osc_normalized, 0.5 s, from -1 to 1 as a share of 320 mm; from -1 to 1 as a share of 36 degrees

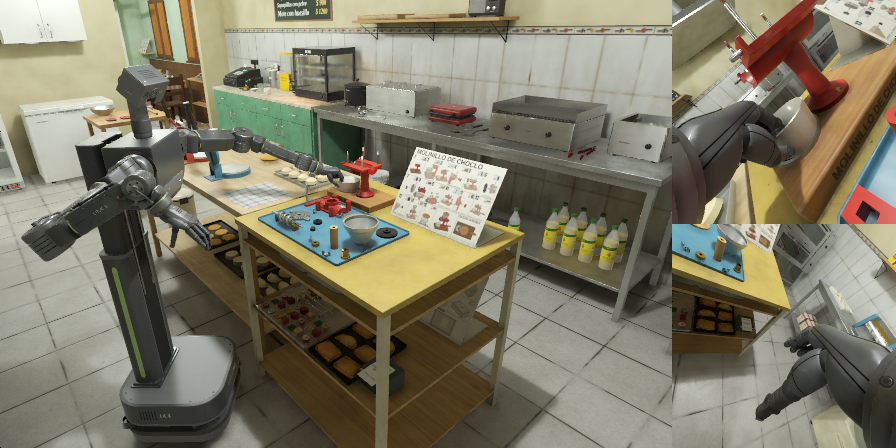R 332 -461 221, 0 0 -100, 100 0 0, 81, tips 13 -10 103, 18 89 104, 3 90 105, -11 90 102, -24 88 86. L 723 441 57, 41 8 -91, -88 -22 -42, 0, tips 13 -33 104, 20 -42 105, 5 -44 106, -9 -36 47, -18 -35 42. Base. Camera 761 -1521 765, -3 91 -42, 100 2 -3

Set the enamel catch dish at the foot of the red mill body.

[0.000, 0.001, 0.000, 0.000, 0.000, 0.000, -1.00, 0.000, 0.000, 0.000, 0.000, 0.000, 0.000, 0.000, 0.000, 0.000, 0.000, 0.000, 0.000, 0.000, 0.000, 0.000, 0.001, 0.008, 0.004, 0.071, 0.039, -0.001, 0.99, 0.000, 0.000, 0.000, 0.000, 0.000, 0.000, 0.000, 0.000, 0.000, 0.000, 0.000, 0.000, 0.000, 0.000, 0.000, 0.000, 0.000, 0.000]
